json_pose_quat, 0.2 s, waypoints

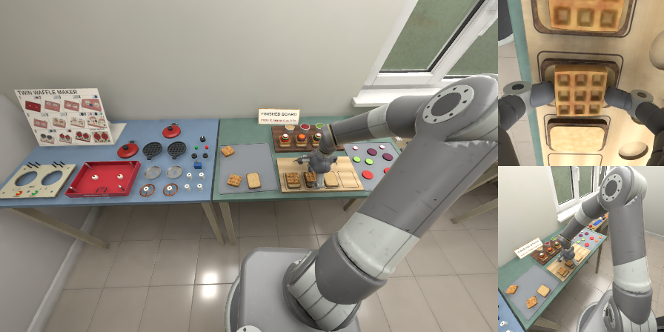R 525 -123 43, 2 0 -100, 100 7 2, 51, tips 0 -39 163, 30 108 169, 0 35 162, -30 109 169. Base. Camera 15 159 778, 61 2 -79, 4 -100 0
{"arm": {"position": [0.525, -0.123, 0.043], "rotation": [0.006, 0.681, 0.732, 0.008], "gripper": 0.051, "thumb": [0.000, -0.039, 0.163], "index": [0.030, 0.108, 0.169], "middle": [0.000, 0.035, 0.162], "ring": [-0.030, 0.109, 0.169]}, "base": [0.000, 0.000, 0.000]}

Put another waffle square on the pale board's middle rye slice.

{"arm": {"gripper": 0.052, "thumb": [0.000, -0.040, 0.164], "index": [0.030, 0.107, 0.170], "middle": [0.000, 0.036, 0.163], "ring": [-0.030, 0.108, 0.169]}}
